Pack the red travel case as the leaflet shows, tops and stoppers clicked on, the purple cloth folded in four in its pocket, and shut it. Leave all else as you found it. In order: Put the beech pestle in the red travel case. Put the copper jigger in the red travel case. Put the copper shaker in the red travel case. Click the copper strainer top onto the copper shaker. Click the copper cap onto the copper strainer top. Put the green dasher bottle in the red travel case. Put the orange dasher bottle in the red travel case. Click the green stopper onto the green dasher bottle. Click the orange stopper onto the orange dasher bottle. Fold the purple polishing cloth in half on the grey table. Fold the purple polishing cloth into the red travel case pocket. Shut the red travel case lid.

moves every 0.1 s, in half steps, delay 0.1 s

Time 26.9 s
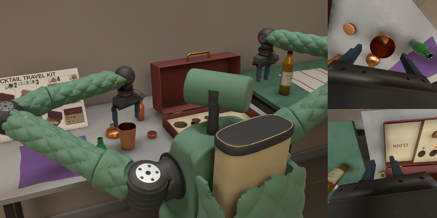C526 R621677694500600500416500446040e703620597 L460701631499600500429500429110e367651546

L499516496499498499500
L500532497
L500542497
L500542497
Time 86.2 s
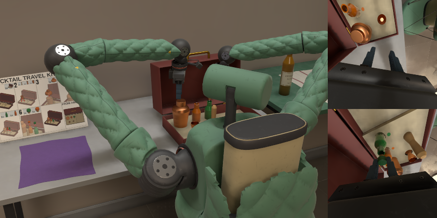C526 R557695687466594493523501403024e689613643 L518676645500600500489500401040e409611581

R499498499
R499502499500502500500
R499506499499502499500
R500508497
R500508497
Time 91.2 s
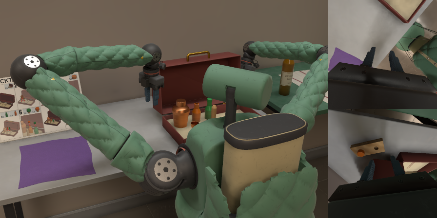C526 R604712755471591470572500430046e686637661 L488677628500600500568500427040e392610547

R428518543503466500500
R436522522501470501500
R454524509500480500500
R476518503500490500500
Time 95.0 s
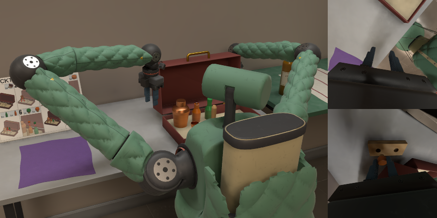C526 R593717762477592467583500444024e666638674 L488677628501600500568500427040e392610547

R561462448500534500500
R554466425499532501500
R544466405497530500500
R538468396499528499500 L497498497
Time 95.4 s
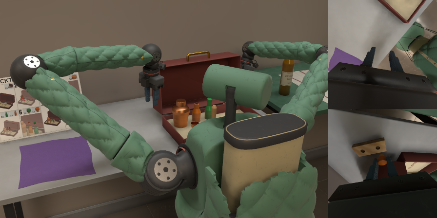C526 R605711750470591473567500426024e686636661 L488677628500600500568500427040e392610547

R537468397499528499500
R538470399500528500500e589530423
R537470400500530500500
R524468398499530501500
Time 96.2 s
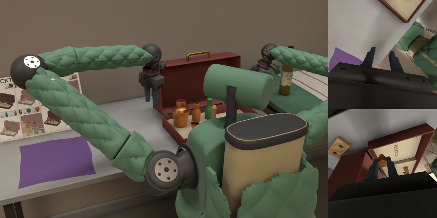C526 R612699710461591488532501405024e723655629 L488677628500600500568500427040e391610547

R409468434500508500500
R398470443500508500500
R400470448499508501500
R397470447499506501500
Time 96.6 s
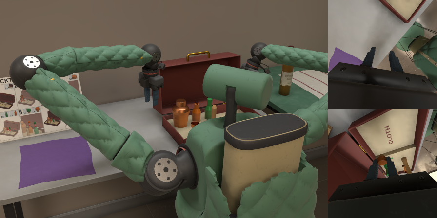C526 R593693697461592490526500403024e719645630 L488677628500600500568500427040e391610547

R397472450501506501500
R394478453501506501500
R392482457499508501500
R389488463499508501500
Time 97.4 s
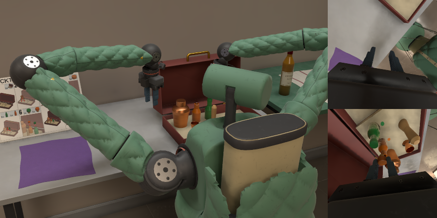C526 R549689681461592493516500401024e689610641 L488677628500600500568500427040e392610547

R452534489
R479528495500502503500
hold
R500498497
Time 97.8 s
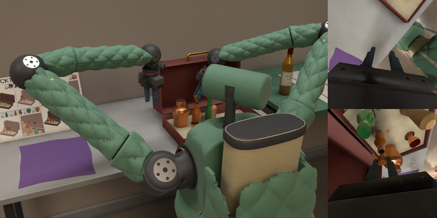C526 R540694680460591494514500401024e677605646 L488677628500600500568500427040e392610547

hold
R499498499
R499502499
R501506499501498499500
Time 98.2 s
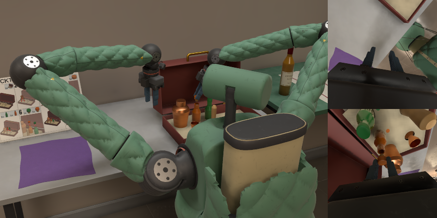C526 R540694680460591494514500401024e677604646 L488677628500600500568500427040e392610547

R503508497
R504508496
R502508496
R502510496
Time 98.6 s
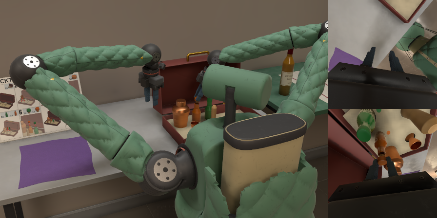C526 R541697679460592494514500401024e677605646 L488677628500600500568500427040e392610547

R500510497
R500510497
R500508497
R500508497
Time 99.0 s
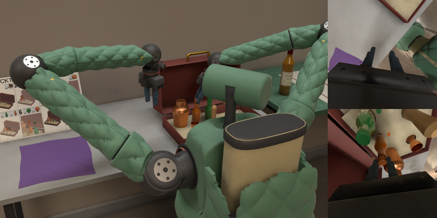C526 R541699679460592494514500401024e677606647 L488677628500600500568500427040e392610547

R499508499
R499508499
R500508497
R500512497
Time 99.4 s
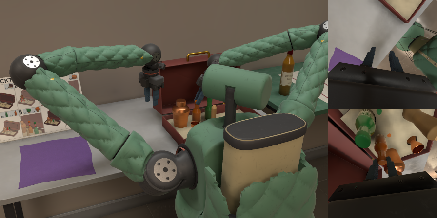C526 R541701679460591494515500401024e676606648 L488677628500600500568500427040e392610547

hold
hold
R500506497
R500502497e486496505
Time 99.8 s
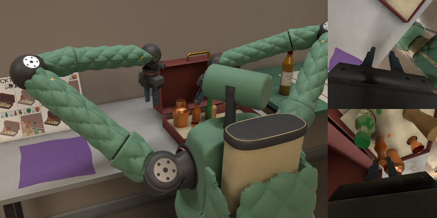C526 R541701679460591494514500401024e677606648 L488677628500600500568500427040e392610547

Re486496505
R500500497
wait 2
R500498497
hold
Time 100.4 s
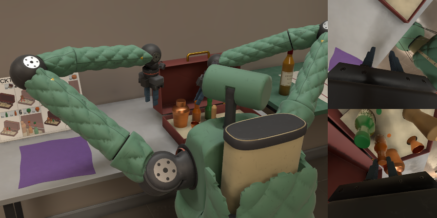C526 R541701679460591494514500401024e676606648 L488677628500600500568500427040e392610547

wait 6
R500498497500500500518 L508498509501490501500
R500492497 L516498521501480501500
R501470499 L521498527499474501500
R501446501500502497500 L521498527500472500500
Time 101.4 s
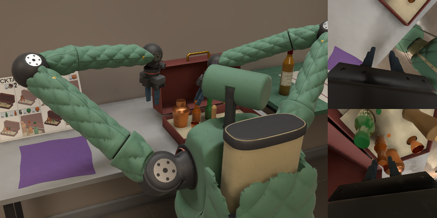C526 R541701679460591494514500401041e676606647 L490677630500600501573501432040e394608549

R497430505499512493500e488478489 L520498525500474500500
R495428510496524487500e479478495 L516496521501478501500
R495430515497530484500e472478498 L508498512
R496432517495532483500e473486506
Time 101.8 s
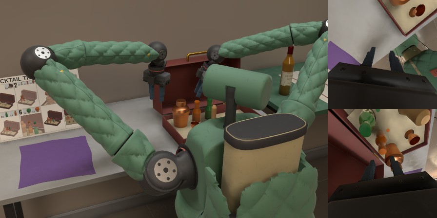C526 R541689681464593496506499400042e676602644 L494677636499600500584501446040e399604555

R496430517495532483497e474494516
R496430517495534483500e469490514
R496430517495534483500e467488514
R496430514495532483500e465496521
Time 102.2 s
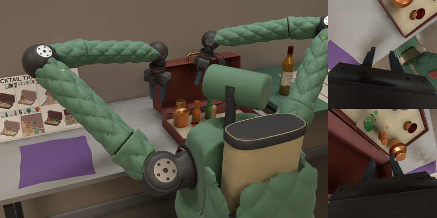C526 R540675685475597500482496402039e672599644 L494677637499600500585501448040e400603555

R496432514498532483500e462496521
R496430517498532483500e458492519
R495430515495532483500e458498525
R496430514495532483500e459506532
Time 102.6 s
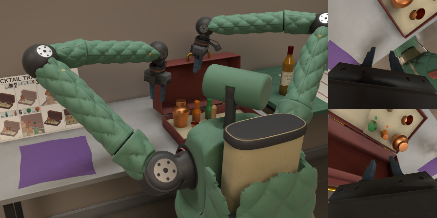C526 R540661689487599502460497409039e666597646 L494677637499600500585501447040e400603555

R498434513497530484500e457506530
R498444510498526486500e460504525
R498466504498516491500e471504518
Re481504515
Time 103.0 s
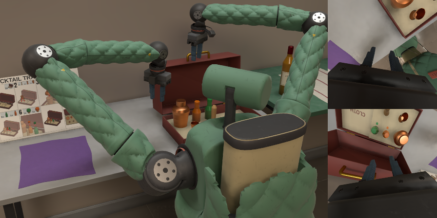C526 R539648692499600501441500419039e660597650 L494677637499600500585501447040e400604555

R500496497
hold
hold
B500506506
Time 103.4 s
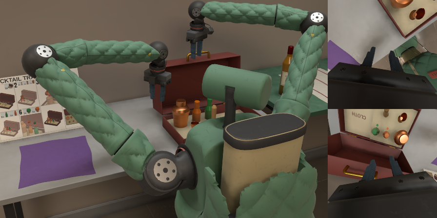C526 R539647692500600500439500421039e659597651 L494677637499600500585501447040e400603555

B499516516
B498528527
L491498492500498497500 B497538537
B497547546
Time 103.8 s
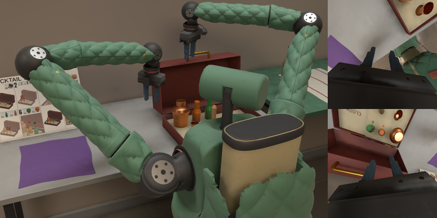C526 R527647689499600500442499418039e647597652 L484677631498600500587501451040e392604545

B496556555
B495562560
B494566564
B493566565
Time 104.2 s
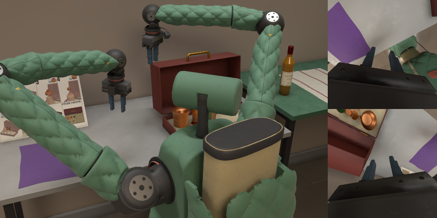C526 R482647670500600500455500411039e607597653 L449677607500600500594500466040e371604508

L503496497 B493566566
B494562562
B495558557
B496550549
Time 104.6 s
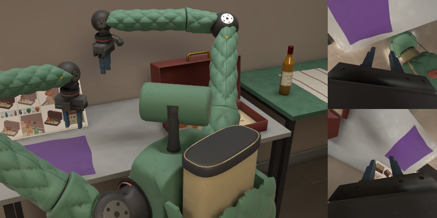C526 R433647639500600500472500404039e560597645 L412677571500600500599500483040e354603460

B497540540
B498530530
B499517517
hold
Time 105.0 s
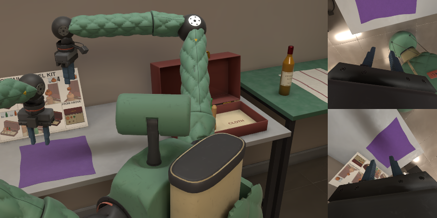C526 R404646614500600500484501401039e531598636 L391677544500600500600500495040e348603429

hold
hold
hold
hold
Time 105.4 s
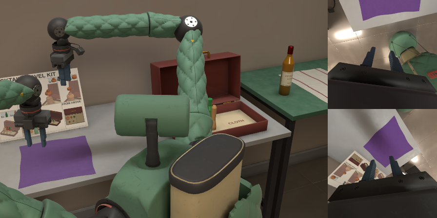C526 R403647613500600500485500401039e527598635 L390677542499600499600500496040e347604425

hold
hold
hold
R490524509500512500500 L503520516500494500500
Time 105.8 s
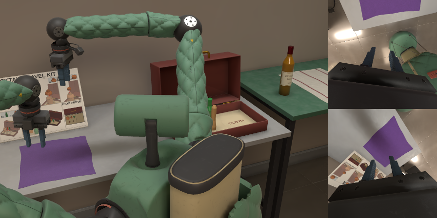C526 R402647612500600500485500401039e527597634 L390677542500600500600500496040e347604425

R476552519500526500500e465528521 L505544536500488500500
R469574528500534500500e456546534 L504564553500484500500
R466582533500536500500e454542530 L505572563500482500500
R466580531500538500500e455524516 L509576564500480500500
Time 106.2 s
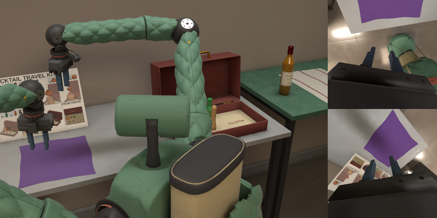C526 R399656616500600500470500405039e523602638 L391685548500600499600500503040e346604434

R466578528501538501500e454518509 L509576561501480501500
R466578525501538501500e453518507 L508574560503480500500
R466578528501538501500e449520508 L508574560503480500500
R464580529500538500500e447528513 L506576561503480500500
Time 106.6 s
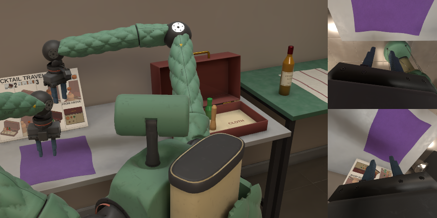C526 R391673623500600500445500416039e516606640 L392701562500600499598500517040e346606452

R464582529500538500500e446554527 L505578557501480501500
R464582529501538501500e447558528 L503568540501486501500
R464580529501538501500e447546518 L503554519
R465576526501538501500 L503526503
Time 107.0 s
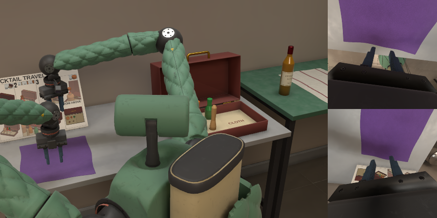C526 R383691630500600500425500434039e508613644 L393717574500600499595501530040e347611468

R465576526501538501500 L502508496
R464580529501538501500
R467580529500536500500
R478572520500526500500
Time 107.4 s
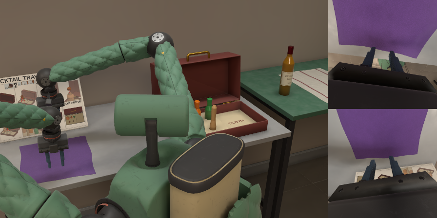C526 R376708636500600500409500458039e498618645 L394721574499600500595501530040e347612470

R488562511501514501500
R496534501500506503500
hold
hold
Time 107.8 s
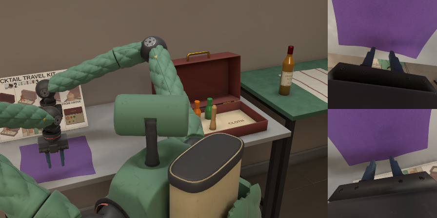C526 R373721639500600500405500469039e493622645 L394721575499600500595501530040e347612470

hold
hold
hold
R499498496
L499496496
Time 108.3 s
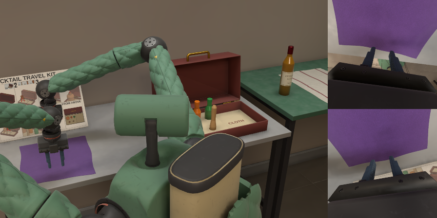C526 R373721639500600500405500470039e493622646 L393721575499600500595501530040e347612470

hold
R500496497
hold
hold
R501516499501500499500 L501524501
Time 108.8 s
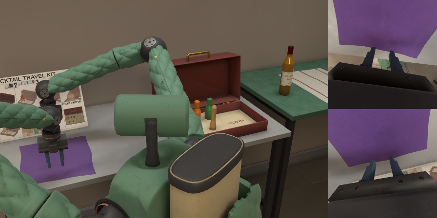C526 R372721639500600500405499470039e492622646 L393721574499600500595501530040e347612470

R503536500e477532510 L503550503501500499500
R503548503 L501558501
R503542503 L501546501
R503530497 L501534499
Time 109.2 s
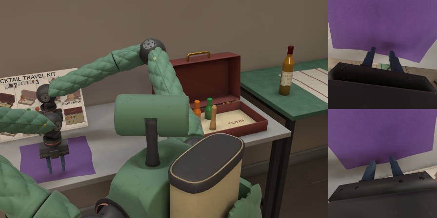C526 R373728640500600500405500470039e491625647 L393729575500600500595500530040e345616473

R502518496 L503522497
R500514497 L502510496
R501514499
hold
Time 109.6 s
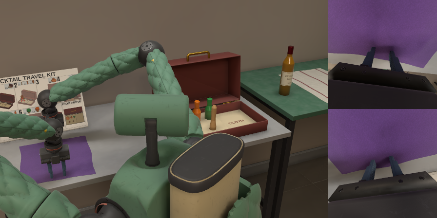C526 R373733640500600500405500470039e490627647 L394734575500600500595500530040e345618476

hold
R499502499500500500495 L500504497500500500495
hold
hold
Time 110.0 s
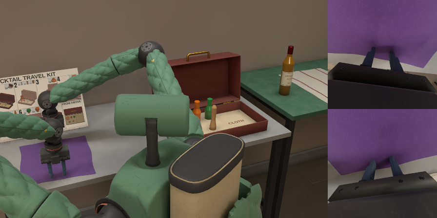C526 R373734640500600500405500470039e489628648 L394734575500600500595500530038e345618476

L500504497500500500495
hold
R501502499501500499495 L500504497500500500495
hold
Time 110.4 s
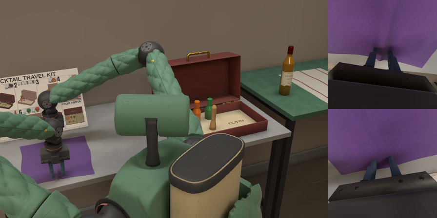C526 R373734640500600500405500470030e489628648 L394734575500600500595500530025e345618476

R500502497500500500495 L500504497500500500495
hold
R503502497500500500495 L503504497500500500495
hold
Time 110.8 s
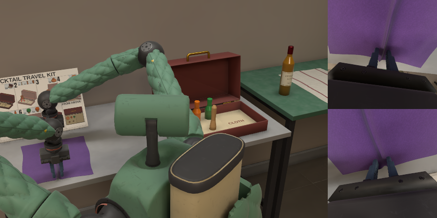C526 R373734640500600500405500470020e489628648 L393734575500600500595500530016e345618476

R501502499500500500495 L500504497500500500495
hold
R501502499501500499495 L500504497500500500497
hold
